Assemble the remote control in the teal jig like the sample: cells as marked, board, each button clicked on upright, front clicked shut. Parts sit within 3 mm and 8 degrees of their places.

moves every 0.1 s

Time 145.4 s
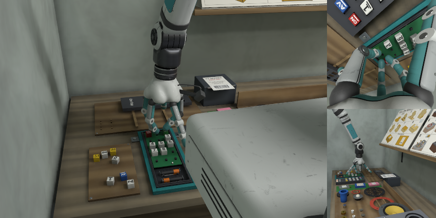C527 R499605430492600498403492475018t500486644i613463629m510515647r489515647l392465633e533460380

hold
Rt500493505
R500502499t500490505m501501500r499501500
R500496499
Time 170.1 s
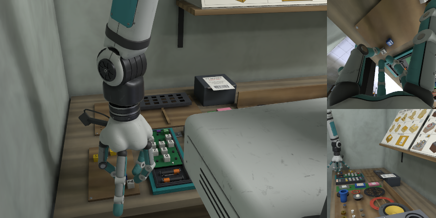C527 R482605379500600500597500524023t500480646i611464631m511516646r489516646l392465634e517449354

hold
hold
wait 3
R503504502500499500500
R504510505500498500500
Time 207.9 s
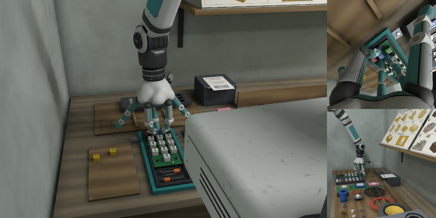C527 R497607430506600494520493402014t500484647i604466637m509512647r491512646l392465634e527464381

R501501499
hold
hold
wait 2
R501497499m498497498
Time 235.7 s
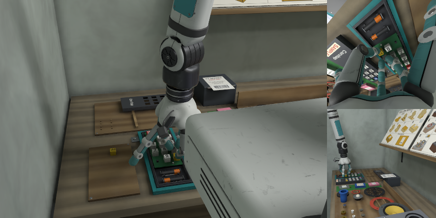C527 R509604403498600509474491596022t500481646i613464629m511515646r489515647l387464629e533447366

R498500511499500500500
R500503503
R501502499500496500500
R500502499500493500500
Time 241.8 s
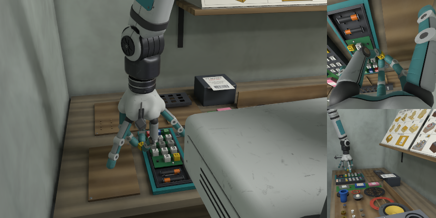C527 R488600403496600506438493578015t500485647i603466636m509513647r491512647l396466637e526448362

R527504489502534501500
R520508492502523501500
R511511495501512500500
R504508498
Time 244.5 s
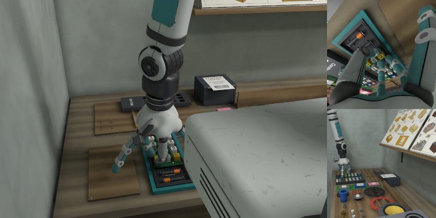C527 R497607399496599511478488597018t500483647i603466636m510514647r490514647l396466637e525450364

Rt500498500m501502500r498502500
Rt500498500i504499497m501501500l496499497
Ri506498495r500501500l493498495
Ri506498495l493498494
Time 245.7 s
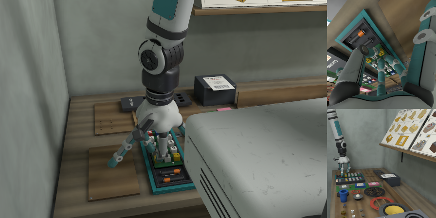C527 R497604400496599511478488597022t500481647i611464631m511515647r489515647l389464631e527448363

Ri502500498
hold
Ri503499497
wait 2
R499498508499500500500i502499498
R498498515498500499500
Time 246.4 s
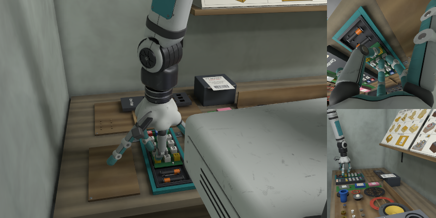C527 R497604402496599510478490597022t500481647i612463630m511515647r489515647l389464631e527448363

R499501511498500498500
R500503503
R501502499500498500500
R501502499500497501500
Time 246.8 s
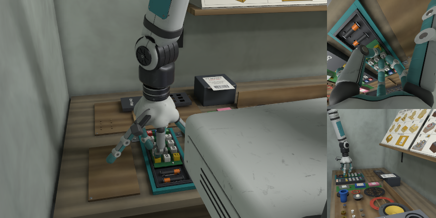C527 R496604404498600508476491597021t500482646i613463629m511515647r489515647l389464631e526450365

R501505500
R501507500501499500500
Rt500497502
R501505500t500495503
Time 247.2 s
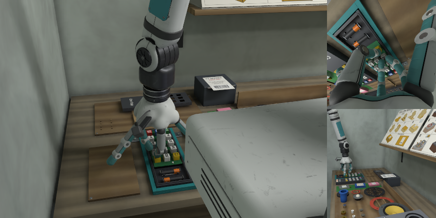C527 R496605404498600508475491596020t500485644i613463629m511515647r489515647l389464631e526450366

Rt500494503r500500499
Rt500493504
R501504500t500490504m501502500r499501500
R501499500t500485504m503505500r497504500
R501493501t500480504m505507500r495507500
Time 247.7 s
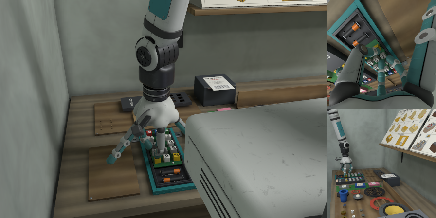C527 R496604404498600508475491596028t500477646i613463629m513518646r487517646l389464631e526450365

R502489502t500478503m506509500r494509500
R502487507t500486500m507509500r493510500
R501489520500500500500t500494498m507510500r493510500
R500493533499501500500t500497498m507510500r493510500
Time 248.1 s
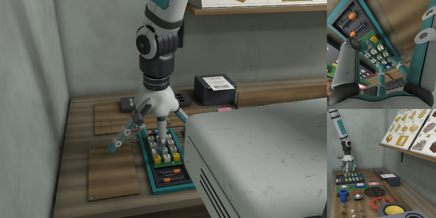C527 R496600409498600509474491596055t500460647i613463629m520527646r481527646l389464631e529448365

R500496544t500495499m507510500r493510500
R500498551499500500500t500492500m507509500r493510500
R500499554499500500500t500490500m507509500r493509500
R500499555498501500500t500489500m507509500r493509500
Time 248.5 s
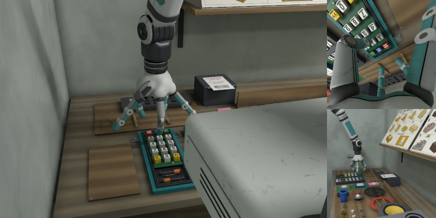C527 R495599434498600506475494597083t500450647i613463629m529540647r471540646l389464631e530456375

R500498555t500489500m507510500r493509500
R501498554499501499500t500491500m506508500r494508500
R500499554499501499500
R500499554499501500500m502503500r498503500
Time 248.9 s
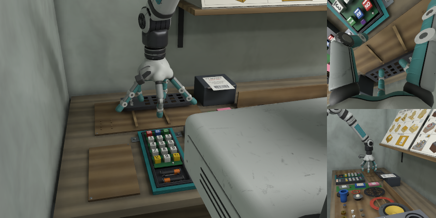C527 R494599455499600503477497597103t500440647i613463629m535548647r465548646l389464631e531468386

R500499554499501500500
R500499552
R500501545500500500500
R500503536
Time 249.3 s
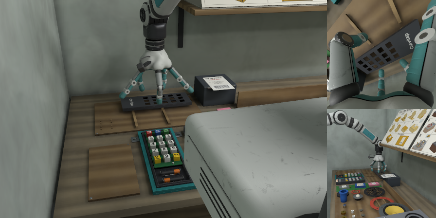C527 R494600479500600500477500597105t500439647i613463629m536549647r464549646l389464631e531488396

R500505522
R500507510
R500504503
hold
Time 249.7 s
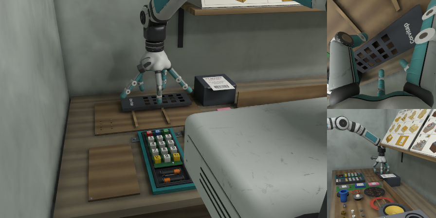C527 R493603484500600501477499597105t500439647i613463629m536549647r464549646l389464631e531497398

R501499499
hold
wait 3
R501504500499501500500
R502509500
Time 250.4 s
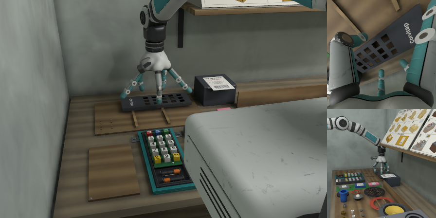C527 R493603484500600500478499598105t500439647i613463629m536549647r464549646l389464631e531499399

R502513500
R501512500500501500500
R501508500
R501504500
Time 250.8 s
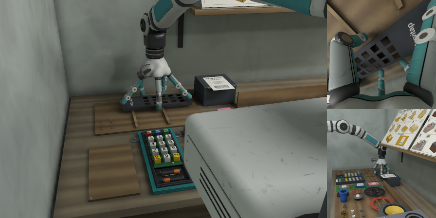C527 R494609485500600500479500598105t500439647i613463629m536549647r464549646l389464631e531504399

hold
hold
hold
Rt500510500m496494500r504495500
hold
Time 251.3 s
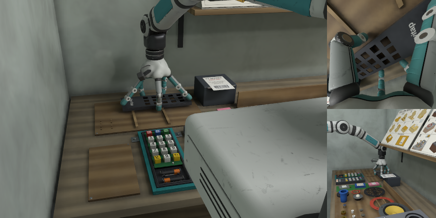C527 R494610485500600500479500598103t500441647i613463629m535548647r465548646l389464631e531504399

Rt500510500m496495500r504495500
Rt500509500m496495500r503495500
hold
Rt500509500
Rt500509500
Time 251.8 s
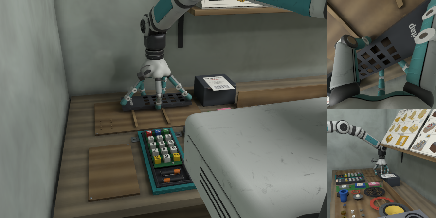C527 R494609485500600500479500598092t500450648i613463629m532546647r467546647l389464631e531504399

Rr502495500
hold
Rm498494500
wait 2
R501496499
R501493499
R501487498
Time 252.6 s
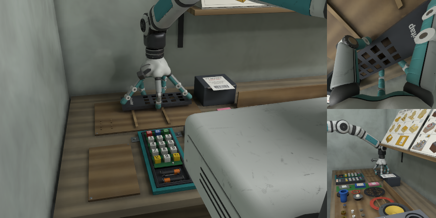C527 R494608485500600500479500598092t500450648i613463629m532546647r467546647l389464631e531503399

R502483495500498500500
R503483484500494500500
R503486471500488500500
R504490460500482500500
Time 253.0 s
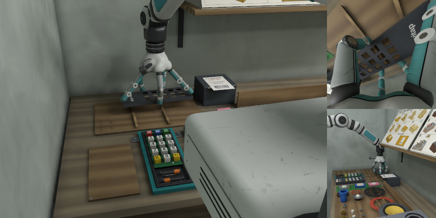C527 R494602478500600500470500595092t500450648i613463629m532546647r467546647l389464631e531489396

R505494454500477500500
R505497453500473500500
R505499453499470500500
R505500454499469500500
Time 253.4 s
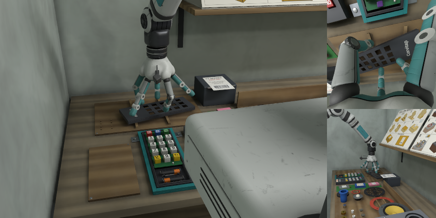C527 R496601458500600500434500575080t500457647i613463629m530540647r469541647l389464631e531471388

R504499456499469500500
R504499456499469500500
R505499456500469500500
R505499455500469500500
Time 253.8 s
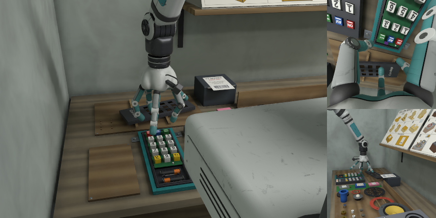C527 R498601438500600500407499536080t500458647i613463629m530540647r469541647l389464631e531460380

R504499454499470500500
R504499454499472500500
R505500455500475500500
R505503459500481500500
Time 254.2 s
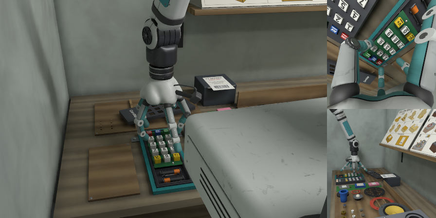C527 R500601418500600500400500493079t500458647i613463629m530540647r469541647l389464631e531452372

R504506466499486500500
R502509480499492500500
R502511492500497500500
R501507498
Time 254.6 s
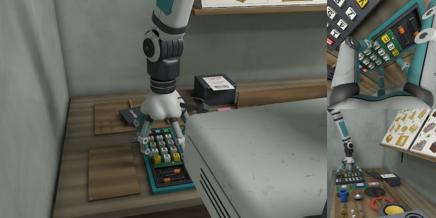C527 R501605408500600500402500479079t500458647i613463629m530540647r469541647l389464631e529452370

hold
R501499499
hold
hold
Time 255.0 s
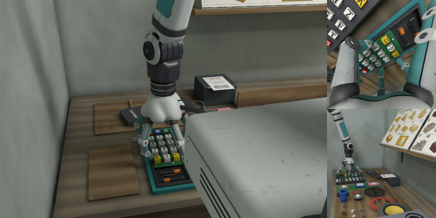C527 R501606408500600500402500479079t500458647i613463629m530540647r469541647l389464631e529452370

R501499500
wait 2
R501491501t500495500m498498500r503497500
R500484506500503500500t500492500m500501500r501500500
R499484520500510500500t500489500m502504500r498503500
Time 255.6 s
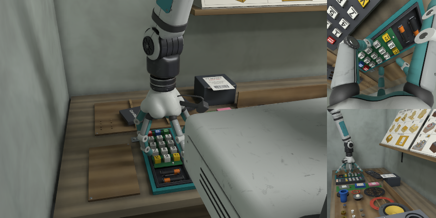C527 R500602410500600500402500481080t500453647i613463629m529539647r471540647l389464630e530451369

R497489535500518500500t500489500m504507500r495507500
R496494547500528500500t500489500m506509500r494509500
R495498553500537500500t500493499
R495499554500541500500t500496499
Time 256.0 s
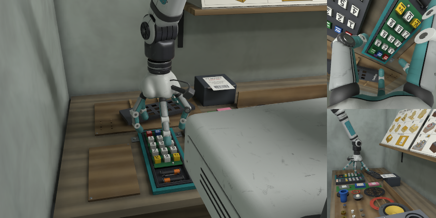C527 R498599429500600500403500522102t500440647i613463629m535548647r465548647l389464630e531456376

R495499553500542500500
R494499553501542500500
R495499553501539500500
R496501547501531500500
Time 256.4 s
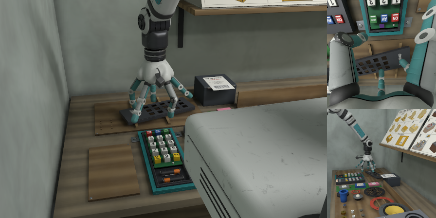C527 R495600453500600499435501576106t500439646i613463629m536549647r464549647l389464630e531469386

R497503539501522500500
R497506524501512500500
R499508511501505500500
R501505504501502501500
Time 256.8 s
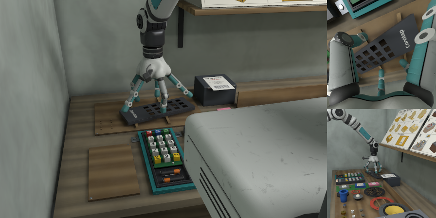C527 R493602465501600499453501588106t500439646i613463629m536549647r464549647l389464630e530479392

hold
hold
hold
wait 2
R501499499
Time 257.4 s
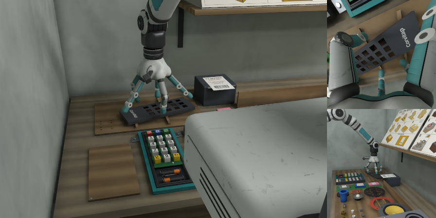C527 R493603466500600500454500589106t500439646i613463629m536549647r464549647l389464630e530480392

hold
hold
R500504501500501500500
R500509502
R500512502500501500500
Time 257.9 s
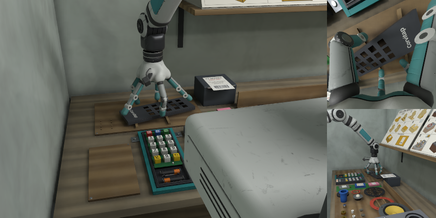C527 R493606466500600500455500589106t500439646i613463629m536549647r464549647l389464630e530482393

R500512502
R501508500
R501504499
hold
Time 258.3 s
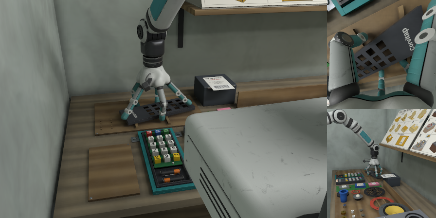C527 R493610467500600500455500589106t500439646i613463629m536549647r464549647l389464630e529485394

hold
R501499500
hold
Rt500511500m495493500r505493500
Rt500510501r504494500
Rt500510501r504494500
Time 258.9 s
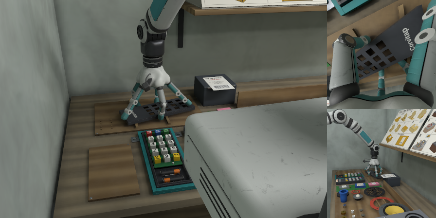C527 R493610467500600500455500589093t500447647i613463629m532545647r468545647l389464630e529485394

Rt500509500m496494500r504495500
Rt500510499m496494499r504495500
Rr503495500
Rt500509499
hold
hold
Rt500508499m497493499
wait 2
R501496499
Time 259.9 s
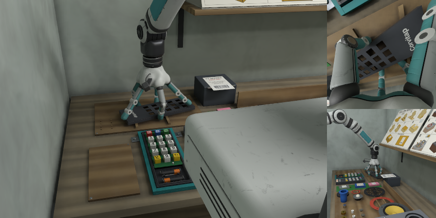C527 R493610467500600500455500589091t500449648i613463629m532545647r468545647l389464630e529485394

R501493499
R501490499
R501488499
R501488499
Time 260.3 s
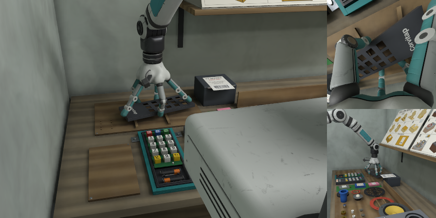C527 R492607467500600500455500589091t500449648i613463629m532545647r468545647l389464630e529483393

R502490499
R502494499
R501497500
hold
